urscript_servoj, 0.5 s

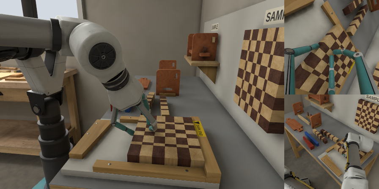R joints 115 68 -112 121 112 -51 17, 556 -178 70, 18 57 -80, 85 32 42, 34, tips 0 -50 200, 9 5 200, -9 5 200. Torso joints 303. Camera 682 -630 324, -29 91 -31, 95 30 -1
servoj([2.0066, 1.1929, -1.9559, 2.1067, 1.9482, -0.8847, 0.2925])
rq_move(205)
set_thumb([0.000, -0.050, 0.200])
set_index([0.009, 0.005, 0.200])
set_middle([-0.009, 0.005, 0.200])
set_torso([0.303])

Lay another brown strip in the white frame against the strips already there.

servoj([2.0083, 1.2101, -1.9567, 2.1279, 1.9372, -0.8839, 0.3011])
rq_move(210)
set_thumb([0.000, -0.043, 0.200])
set_middle([-0.009, 0.006, 0.200])
